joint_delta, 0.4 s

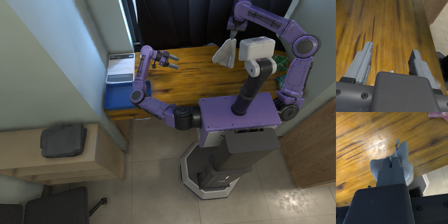R joints 149 13 45 78 -14 -93 84, 559 -104 373, 25 -6 -97, -27 -96 -1, 2. L joints 64 55 121 74 -13 -103 -50, 553 227 186, -11 -88 -47, -99 13 0, 60. Torso joints 667. Base. Camera -342 318 1179, 47 0 -88, -8 -100 -4

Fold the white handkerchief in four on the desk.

R500501499501499501500501 L500501500502499501501500 B500500500
